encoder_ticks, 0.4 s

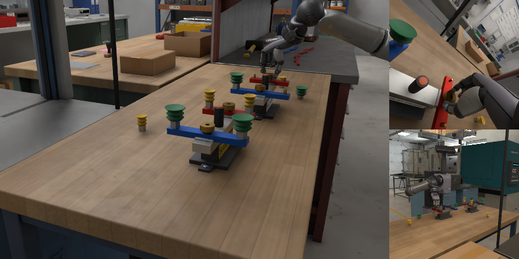R joints 149 113 46 121 54 83 -140, 403 -422 975, -1 1 -100, 87 -49 -1, 11, tips 13 24 104, 13 58 105, 6 36 61, -8 34 55. Torso joints 774. Base. Camera 333 636 1204, 25 -90 -37, -96 -28 2
3738,3337,2570,3420,2668,2987,456,11,13,24,104,13,58,105,6,36,61,-8,34,55,774,0,0,2048

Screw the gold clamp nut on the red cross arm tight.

3722,2989,2396,3347,2745,3201,1297,0,15,39,99,16,35,98,6,36,57,-8,34,51,774,0,0,2048
